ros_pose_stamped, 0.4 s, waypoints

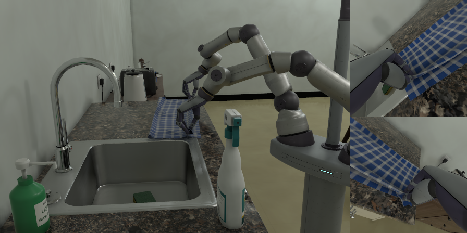R 158 -750 936, 4 -2 -100, 78 -62 5, 0, tips 17 42 138, 23 56 138, 5 55 138, -12 53 134. L 518 -299 939, -1 -2 -100, -74 67 -1, 0, tips 18 -48 134, 23 -62 138, 5 -59 137, -12 -56 134. Camera 1336 766 1387, -55 -78 -28, -81 58 -3
right_pose: {position: {x: 0.1581, y: -0.7502, z: 0.9361}, orientation: {x: 0.900, y: 0.435, z: 0.013, w: 0.020}}
right_gripper: {position: 0.0000}
right_thumb: {thumb_x: 0.0170, thumb_y: 0.0417, thumb_z: 0.1376}
right_index: {index_x: 0.0228, index_y: 0.0561, index_z: 0.1384}
right_middle: {middle_x: 0.0055, middle_y: 0.0550, middle_z: 0.1379}
right_ring: {ring_x: -0.0119, ring_y: 0.0531, ring_z: 0.1341}
left_pose: {position: {x: 0.5183, y: -0.2990, z: 0.9389}, orientation: {x: 0.408, y: -0.913, z: 0.008, w: 0.009}}
left_gripper: {position: 0.0000}
left_thumb: {thumb_x: 0.0179, thumb_y: -0.0476, thumb_z: 0.1343}
left_index: {index_x: 0.0234, index_y: -0.0621, index_z: 0.1383}
left_middle: {middle_x: 0.0055, middle_y: -0.0593, middle_z: 0.1370}
left_ring: {ring_x: -0.0122, ring_y: -0.0563, ring_z: 0.1339}

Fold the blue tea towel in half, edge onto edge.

right_pose: {position: {x: 0.1860, y: -0.7743, z: 0.9736}, orientation: {x: 0.900, y: 0.435, z: 0.013, w: 0.021}}
right_gripper: {position: 0.0005}
right_thumb: {thumb_x: 0.0217, thumb_y: 0.0812, thumb_z: 0.1178}
right_index: {index_x: 0.0207, index_y: 0.0315, index_z: 0.1262}
right_middle: {middle_x: 0.0055, middle_y: 0.0432, middle_z: 0.1314}
right_ring: {ring_x: -0.0115, ring_y: 0.0531, ring_z: 0.1341}
left_pose: {position: {x: 0.5341, y: -0.3090, z: 0.9747}, orientation: {x: 0.407, y: -0.912, z: 0.044, w: -0.007}}
left_thumb: {thumb_x: 0.0210, thumb_y: -0.0763, thumb_z: 0.1192}
left_index: {index_x: 0.0214, index_y: -0.0386, index_z: 0.1277}
left_middle: {middle_x: 0.0055, middle_y: -0.0505, middle_z: 0.1324}
left_ring: {ring_x: -0.0124, ring_y: -0.0563, ring_z: 0.1336}
